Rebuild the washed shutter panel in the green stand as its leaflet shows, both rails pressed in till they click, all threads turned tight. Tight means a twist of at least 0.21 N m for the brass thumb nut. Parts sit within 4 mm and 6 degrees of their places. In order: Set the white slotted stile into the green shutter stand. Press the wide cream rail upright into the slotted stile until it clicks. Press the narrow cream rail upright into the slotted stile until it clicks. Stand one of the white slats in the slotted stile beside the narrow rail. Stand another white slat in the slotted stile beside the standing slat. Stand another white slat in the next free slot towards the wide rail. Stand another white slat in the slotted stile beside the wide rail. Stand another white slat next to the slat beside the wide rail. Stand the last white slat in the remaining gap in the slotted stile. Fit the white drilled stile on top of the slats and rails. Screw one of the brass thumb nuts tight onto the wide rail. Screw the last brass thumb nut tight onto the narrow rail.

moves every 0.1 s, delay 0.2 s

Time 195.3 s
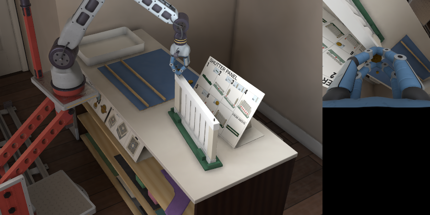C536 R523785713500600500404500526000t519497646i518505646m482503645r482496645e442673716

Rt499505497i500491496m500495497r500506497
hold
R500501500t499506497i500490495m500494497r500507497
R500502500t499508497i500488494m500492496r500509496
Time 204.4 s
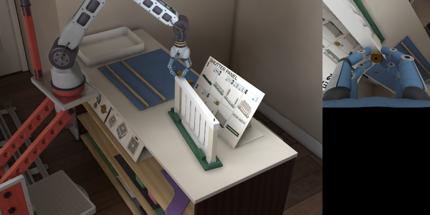C536 R523788713500600500403500524020t518482647i518518647m482518647r482481646e443674716

R501500500500513500500t500505500i500495500m500495500r500505500
R500500501500524500500t500505500i500495500m500495500r500505500
R500500501500535500500t500505500i500495500m500495500r500505500
R500501500500547500500t500505500i500495500m500495500r500505500
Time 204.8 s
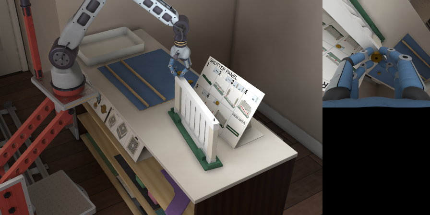C536 R524788713500600500406500533010t518487647i518514647m482514647r482486646e444674716

R500500500500555500500t500505500i500495500m500495500r500505500
R499500500500560500500t500501500i500495500m500495500r500505500
R500500500499561500500t500503499i500497499m500496499r500502499
R500500500499561500500t500508496i500492495m500491495r500508495
